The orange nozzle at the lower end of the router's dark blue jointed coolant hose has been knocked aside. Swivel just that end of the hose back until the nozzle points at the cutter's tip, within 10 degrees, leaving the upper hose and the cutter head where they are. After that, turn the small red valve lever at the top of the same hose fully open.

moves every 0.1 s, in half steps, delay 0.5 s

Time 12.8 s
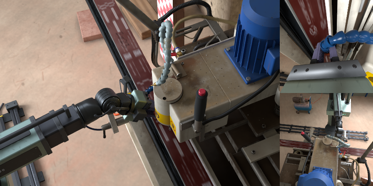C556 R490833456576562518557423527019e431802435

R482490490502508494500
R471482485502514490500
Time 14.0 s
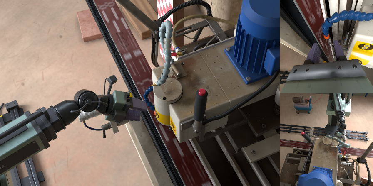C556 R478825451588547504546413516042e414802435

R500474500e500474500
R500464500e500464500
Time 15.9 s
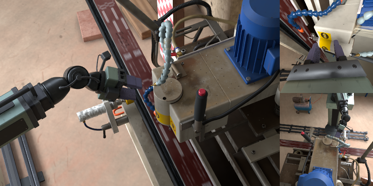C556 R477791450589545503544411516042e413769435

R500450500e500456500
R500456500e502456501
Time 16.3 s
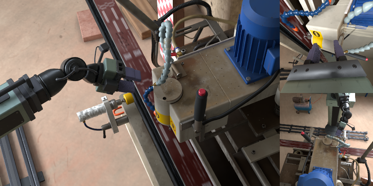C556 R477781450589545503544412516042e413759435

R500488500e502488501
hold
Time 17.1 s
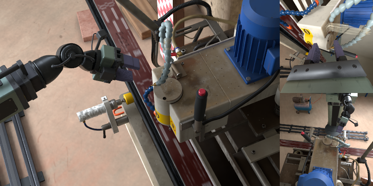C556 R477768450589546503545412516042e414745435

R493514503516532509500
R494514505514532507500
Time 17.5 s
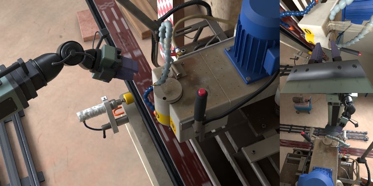C556 R477769450588548496548413507023e414746437

R496518509516532509500
R496518512514532507500
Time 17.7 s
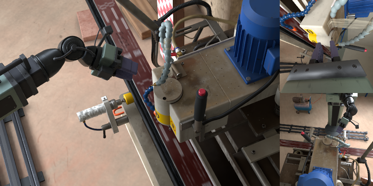C556 R476771451585551490551414495023e415746440

R498518513514530507500
R501518516516530509500
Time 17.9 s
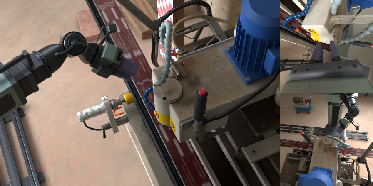C556 R476772451582554482552416484023e416746444

R502518518516530509500
R501518520516532509500
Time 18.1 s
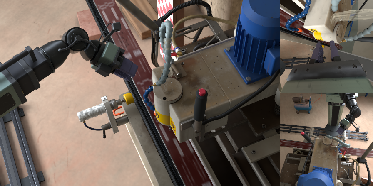C556 R475774452578558477552419473023e418746447

R502516521516532509500
R506516523516530509500
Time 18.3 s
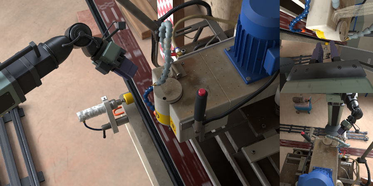C556 R475776453573561471550422462023e420746451

R508518527516530509500
R509518528514530507500
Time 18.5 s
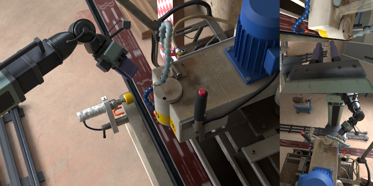C556 R475778455568565466547426452023e423746455

R513518531514530507500
R516518533516532509500
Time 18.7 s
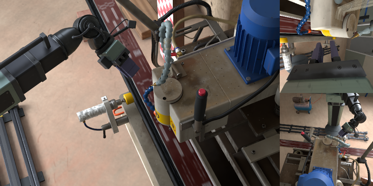C556 R475780457562569462543431442023e426746459

R518518537516532509500
R523516538514528507500
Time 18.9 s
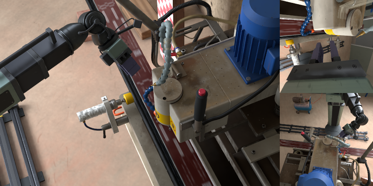C556 R475781460555573460537436433023e430745462

R541510543511520505500
R560506547508514503500
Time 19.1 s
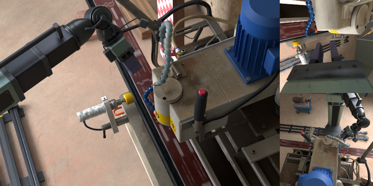C556 R477783463548577458531441425023e435745466

R576504545
R581502541
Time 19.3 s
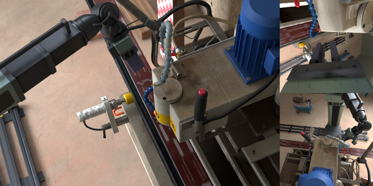C556 R478785466541581458523446419023e440746470

R569500533
R551500525
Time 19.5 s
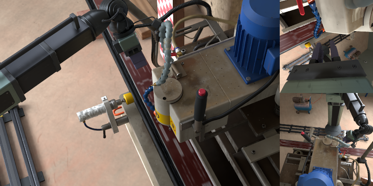C556 R481787471534584458515451414023e446746474

R527500514
hold
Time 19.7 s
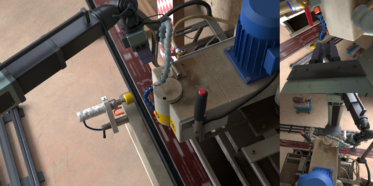C556 R487788476530586459510454412023e454746479

hold
R498500499
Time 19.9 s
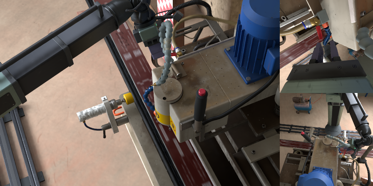C556 R496788480529586459510455411023e463746484

hold
hold
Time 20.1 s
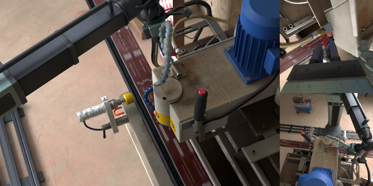C556 R502788483530586459510455411023e469746487

R503510495510502507500
R507518490521504512500
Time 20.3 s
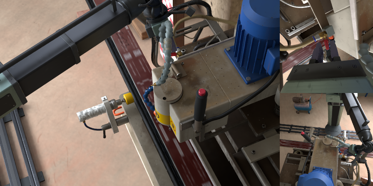C556 R503788484530586459510455411023e470746488

R507516490521504512500
R503512495515504510500
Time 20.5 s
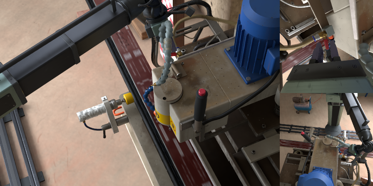C556 R503788483530586459510455411023e469746487

hold
hold
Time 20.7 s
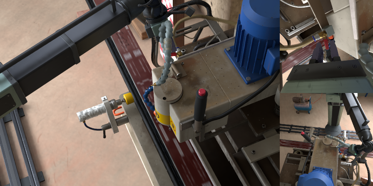C556 R503788483529587460510456411023e469746487

hold
hold
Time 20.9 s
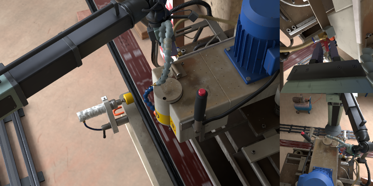C556 R504790482524591467510464407023e472746484

hold
R500500500500500500477
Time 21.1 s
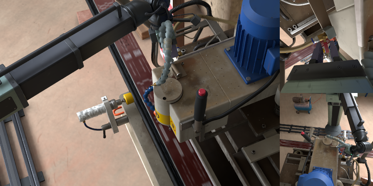C556 R504791482521593471510468406023e474746481

hold
hold
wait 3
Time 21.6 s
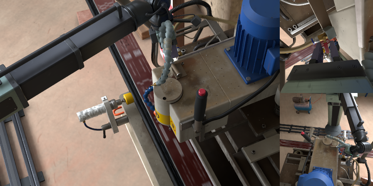C556 R504791482521593471510468406023e474746481

R500500500502506497500
R499500504508520491500
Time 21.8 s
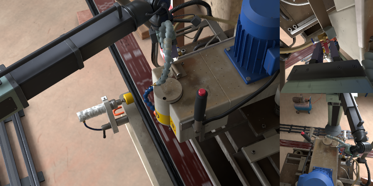C556 R504791482521593471510468406018e474746481

R500500507512534486500
R502500508511538484500
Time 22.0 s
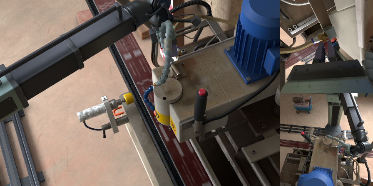C556 R504791482521593471510469406011e474746481

R502502508513538485500
R502502508513538485500
R503502507513540485500
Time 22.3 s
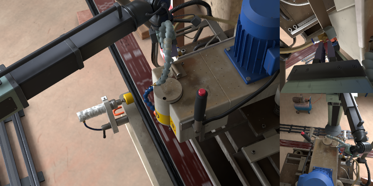C556 R504791482521594472509469405011e474746481

R504502508513540485500
R504502508512540486500
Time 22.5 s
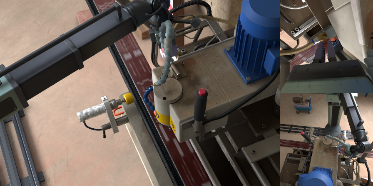C556 R504791483522594473498473404011e474746481

R505500506511540488500
R505500506511540488500
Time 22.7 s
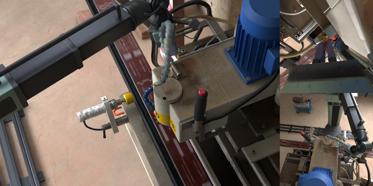C556 R504791483523594474484477404011e474746481

R505500506508540489500
R507500505507540490500
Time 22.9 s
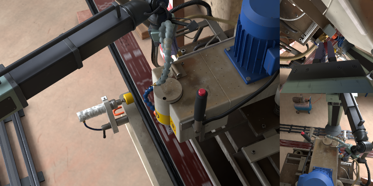C556 R505791484524594475471483406010e473746482

R507500505507542490500
R507500505507542490500
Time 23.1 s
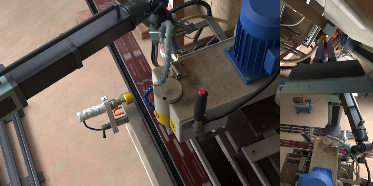C556 R505791485525594476458488410010e473746482

R508500503507542490500
R508500503507542490500
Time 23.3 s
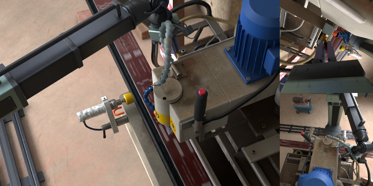C556 R505791486525594476446493416010e473746483

R508498503507540490500
R509498501507540490500
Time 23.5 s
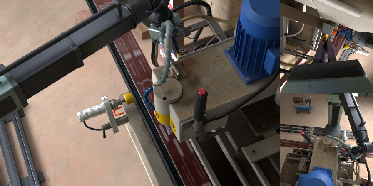C556 R506791487524594475435497424010e474746484

R509498501508542489500
R507498500505532489500
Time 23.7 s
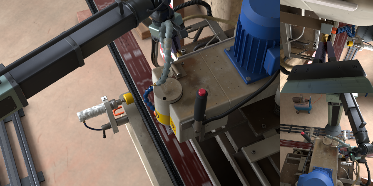C556 R506791487523594474425501434010e475746485

R504498498502516494500
hold
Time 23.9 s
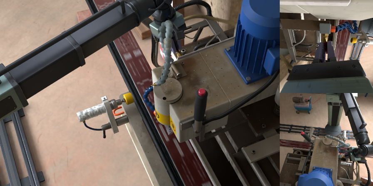C556 R507791488522594474416505446010e477746486

R502500497499508497500
hold
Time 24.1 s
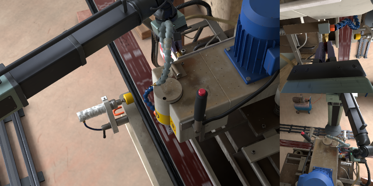C556 R508791488521594473410508458010e478746486

hold
R502500497498508499533
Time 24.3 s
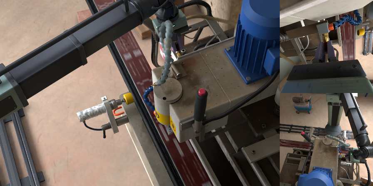C556 R509791489521594473406512468010e478746487

hold
hold
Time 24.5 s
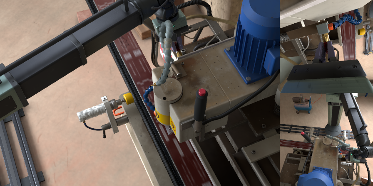C556 R509791489521594473406512469011e478746487

R502500497499506497500
hold
